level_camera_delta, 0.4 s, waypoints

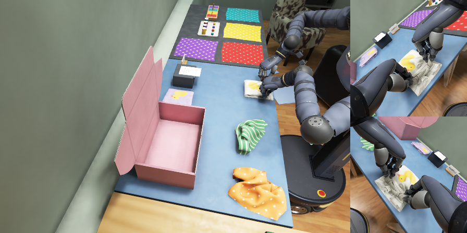R 495 749 957, 4 99 -17, -98 0 -22, 0, tips 15 43 124, 22 54 127, 4 53 126, -12 47 122, -28 49 110. L 476 749 859, 9 98 15, 83 0 -55, 0, tips 14 -45 123, 21 -55 127, 3 -55 125, -13 -48 122, -28 -49 109. Base. Camera 1588, 0 73 68, 100 1 0

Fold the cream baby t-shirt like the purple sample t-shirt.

R505498501500500500514t501486500i499512499m500514500r499520500l499520501 L505500496499500499514t501516501i500490499m500488500r500482501l499481501 B500500500
